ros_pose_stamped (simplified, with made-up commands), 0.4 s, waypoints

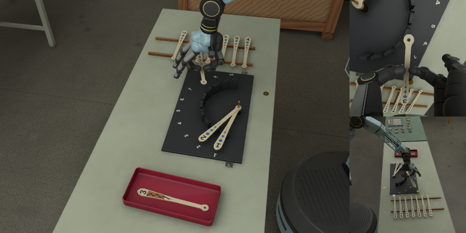R 692 -193 100, 13 0 -99, 99 -2 13, 5, tips 0 -17 159, 30 95 176, 0 12 160, -30 95 176. Camera 855 937 1008, -3 -70 -71, -100 8 -4
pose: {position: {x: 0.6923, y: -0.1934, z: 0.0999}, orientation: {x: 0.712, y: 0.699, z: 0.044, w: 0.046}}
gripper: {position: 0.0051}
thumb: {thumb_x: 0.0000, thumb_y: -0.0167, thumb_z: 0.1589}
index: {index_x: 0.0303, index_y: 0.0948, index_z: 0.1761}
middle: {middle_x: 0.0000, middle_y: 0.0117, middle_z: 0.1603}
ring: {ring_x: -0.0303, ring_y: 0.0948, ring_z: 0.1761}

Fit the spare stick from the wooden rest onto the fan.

pose: {position: {x: 0.6740, y: -0.1373, z: 0.0986}, orientation: {x: 0.523, y: 0.850, z: 0.059, w: 0.031}}
gripper: {position: 0.0000}
thumb: {thumb_x: 0.0000, thumb_y: -0.0121, thumb_z: 0.1569}
index: {index_x: 0.0303, index_y: 0.0946, index_z: 0.1761}
middle: {middle_x: 0.0000, middle_y: 0.0031, middle_z: 0.1549}
ring: {ring_x: -0.0303, ring_y: 0.0944, ring_z: 0.1762}
